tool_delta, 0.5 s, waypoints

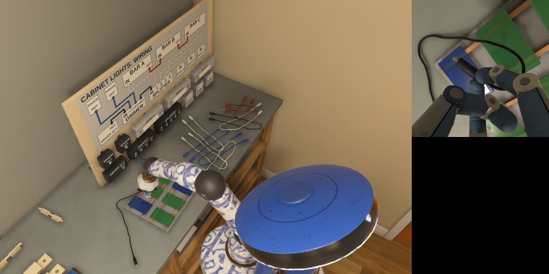R -278 1268 782, -27 95 17, 95 29 -12, 12, tips 0 28 100, 7 -1 143, -7 -1 142. Base. Camera 1360, 0 76 65, 100 0 0

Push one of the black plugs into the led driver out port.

R602435588518504551504t500501500i484498490m516497490 B500500500
